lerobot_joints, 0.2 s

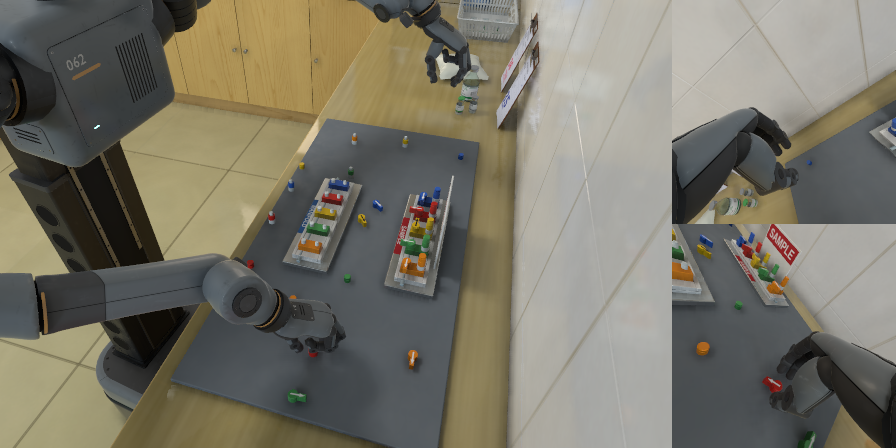R joints 44 64 -71 108 47 -36 30, 568 -154 43, 0 0 -100, 79 61 0, 29, tips 17 24 124, 26 69 125, 6 70 124, -13 40 67. L joints 68 100 -80 100 78 -43 39, 606 502 250, 0 0 -100, -98 -21 0, 30, tips 17 -24 123, 26 -70 125, 6 -70 125, -13 -40 67. Torso joints 699. Base. Camera 786 -546 755, -29 66 -69, 92 40 0
{"right_j1.pos": 43.7, "right_j2.pos": 63.8, "right_j3.pos": -70.9, "right_j4.pos": 108.0, "right_j5.pos": 46.8, "right_j6.pos": -35.7, "right_j7.pos": 30.2, "right_grip.pos": 30, "right_thumb_x.pos": 16.7, "right_thumb_y.pos": 24.0, "right_thumb_z.pos": 123.7, "right_index_x.pos": 25.5, "right_index_y.pos": 69.2, "right_index_z.pos": 124.6, "right_middle_x.pos": 5.6, "right_middle_y.pos": 69.6, "right_middle_z.pos": 124.2, "right_ring_x.pos": -13.1, "right_ring_y.pos": 40.0, "right_ring_z.pos": 66.8, "left_j1.pos": 68.2, "left_j2.pos": 99.5, "left_j3.pos": -80.2, "left_j4.pos": 100.3, "left_j5.pos": 78.4, "left_j6.pos": -42.6, "left_j7.pos": 39.4, "left_grip.pos": 31, "left_thumb_x.pos": 17.0, "left_thumb_y.pos": -23.6, "left_thumb_z.pos": 123.2, "left_index_x.pos": 25.6, "left_index_y.pos": -70.0, "left_index_z.pos": 124.7, "left_middle_x.pos": 5.6, "left_middle_y.pos": -69.6, "left_middle_z.pos": 124.7, "left_ring_x.pos": -13.1, "left_ring_y.pos": -40.3, "left_ring_z.pos": 67.1, "t1.pos": 698.6, "forward.pos": 0.0, "left.pos": 0.0, "turn_left.pos": 0.0}

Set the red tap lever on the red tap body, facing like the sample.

{"right_j1.pos": 42.8, "right_j2.pos": 62.4, "right_j3.pos": -71.2, "right_j4.pos": 106.2, "right_j5.pos": 45.6, "right_j6.pos": -34.8, "right_j7.pos": 30.0, "right_grip.pos": 21, "right_thumb_x.pos": 16.7, "right_thumb_y.pos": 30.0, "right_thumb_z.pos": 123.7, "right_index_x.pos": 25.6, "right_index_y.pos": 64.2, "right_index_z.pos": 124.6, "right_middle_x.pos": 5.6, "right_middle_y.pos": 65.6, "right_middle_z.pos": 124.2, "right_ring_x.pos": -13.1, "right_ring_y.pos": 40.0, "right_ring_z.pos": 66.9, "left_j1.pos": 68.2, "left_j2.pos": 99.6, "left_j3.pos": -80.2, "left_j4.pos": 100.4, "left_j5.pos": 78.4, "left_j6.pos": -42.6, "left_j7.pos": 39.4, "left_grip.pos": 31, "left_thumb_x.pos": 17.1, "left_thumb_y.pos": -23.4, "left_thumb_z.pos": 123.2, "left_index_x.pos": 25.5, "left_index_y.pos": -70.2, "left_index_z.pos": 124.8, "left_middle_x.pos": 5.6, "left_middle_y.pos": -70.0, "left_middle_z.pos": 124.3, "left_ring_x.pos": -13.1, "left_ring_y.pos": -40.2, "left_ring_z.pos": 67.5, "t1.pos": 698.6, "forward.pos": 0.0, "left.pos": 0.0, "turn_left.pos": 0.0}
